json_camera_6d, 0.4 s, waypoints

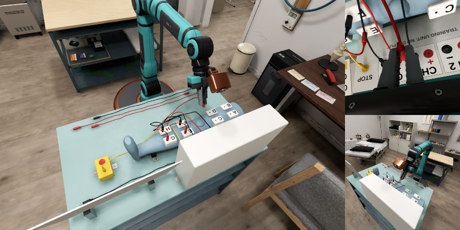R 132 -57 794, 11 91 40, 93 -23 28, 10. Base. Camera 1651, 7 -61 -79
{"arm": {"position": [0.132, -0.057, 0.794], "rotation": [-0.344, -0.337, 0.876, 0.932, -0.235, 0.276], "gripper": 0.010}, "base": [0.000, 0.000, 0.000]}

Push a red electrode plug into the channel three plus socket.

{"arm": {"position": [0.186, -0.026, 0.797], "rotation": [-0.417, -0.314, 0.853, 0.893, -0.316, 0.321], "gripper": 0.000}, "base": [0.000, 0.000, 0.000]}
